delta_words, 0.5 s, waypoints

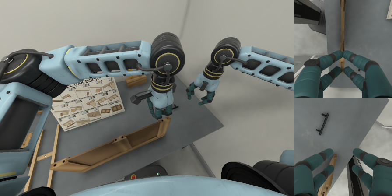R 239 367 296, 0 100 -1, 78 0 -63, 36, tips 19 -26 131, 19 26 131, -19 26 131, -19 -26 131. L 40 324 195, 0 100 0, -40 0 92, 0, tips 19 6 130, 19 -7 130, -19 -11 131, -19 9 131. Base. Camera 666, 0 78 63, 100 0 0

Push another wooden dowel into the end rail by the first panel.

R left 2 tipaway 0 open 1t500500500i500500500m500500500r500499500 L left 2 tipaway 0t500498500i500503499m500506498r500495498 B503482500
